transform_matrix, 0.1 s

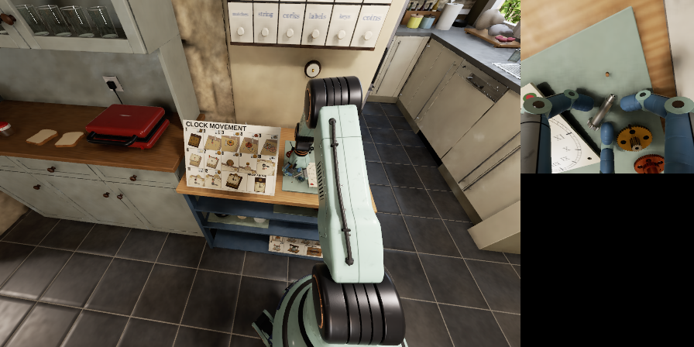R 395 -371 812, -1 1 -100, 98 -17 -1, 38, tips 0 -27 133, 24 13 133, -23 13 133. Base. Camera 32 160 1529, 51 -42 -75, -64 -77 0
matrix: 0.173 0.985 -0.007 0.395 0.985 -0.173 0.011 -0.371 0.009 -0.009 -1.000 0.812; gripper: 0.038; thumb: 0.000 -0.027 0.133; index: 0.024 0.013 0.133; middle: -0.023 0.013 0.133
base: 0.000 0.000 0.000

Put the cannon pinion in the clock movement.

matrix: 0.170 0.985 -0.005 0.395 0.985 -0.170 0.010 -0.371 0.009 -0.007 -1.000 0.810
base: 0.000 0.000 -0.001
